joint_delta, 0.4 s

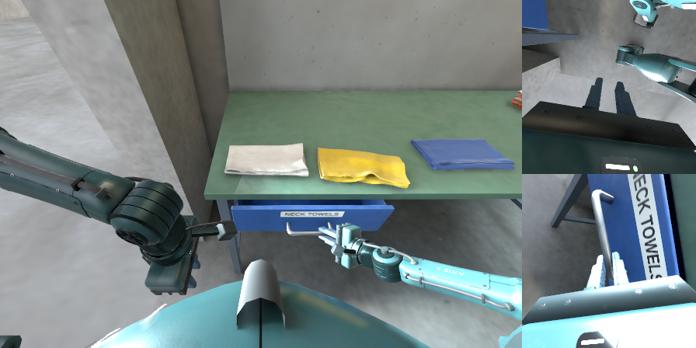R joints 28 58 -79 101 -34 -16 21, 441 -203 685, 69 46 -57, 63 1 77, 14. L joints 101 41 -115 144 80 -73 12, 253 133 874, 0 -1 -100, -100 1 0, 24. Torso joints 360. Base. Head 0 45. Camera 111 0 1290, 71 0 -71, 0 -100 0

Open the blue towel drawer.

R400537542571426463529486 L500500500501499500501500 E500500
